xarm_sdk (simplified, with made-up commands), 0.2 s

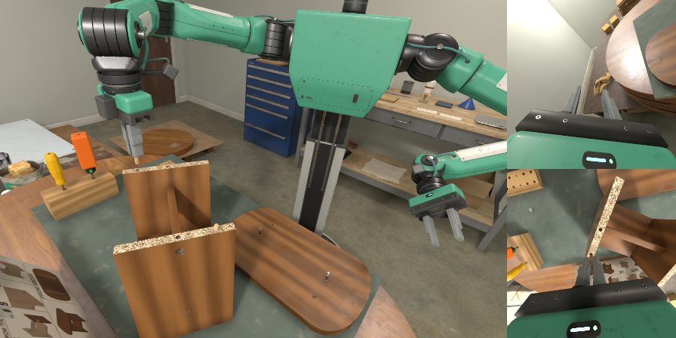R 702 -310 511, -1 0 -100, 32 95 0, 6. L 482 343 352, 94 17 -29, -13 -61 -78, 40. Base. Camera 1054 76 772, -80 -29 -53, -38 92 6
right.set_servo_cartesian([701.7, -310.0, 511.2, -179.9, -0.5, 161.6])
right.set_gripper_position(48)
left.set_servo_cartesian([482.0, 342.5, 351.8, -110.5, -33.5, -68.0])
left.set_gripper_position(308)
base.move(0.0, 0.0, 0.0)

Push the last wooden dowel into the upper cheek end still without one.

right.set_servo_cartesian([702.4, -310.3, 505.2, -180.0, -0.7, 161.4])
right.set_gripper_position(0)
left.set_servo_cartesian([482.0, 342.4, 351.9, -110.7, -33.5, -67.9])
